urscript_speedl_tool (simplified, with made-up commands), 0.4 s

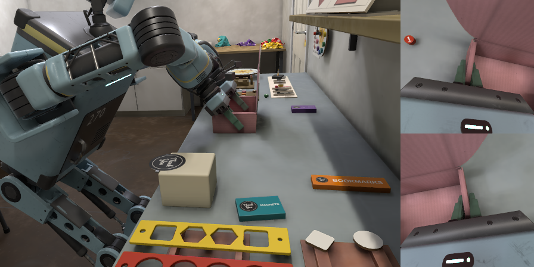R 101 321 893, 62 76 -17, -17 -9 -98, 12. L 147 321 1099, 64 76 -11, -17 1 -98, 9. Base. Camera 349, -2 36 93, 100 7 0

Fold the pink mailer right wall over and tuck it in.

right: speedl(in_tool([-0.009, -0.006, 0.010, 0.21, -0.01, 0.19]), a=5)
right: rq_move(234)
left: speedl(in_tool([0.000, 0.000, 0.000, 0.00, 0.00, 0.00]), a=5)
left: rq_move(245)
set_base([0.000, 0.000, 0.000])
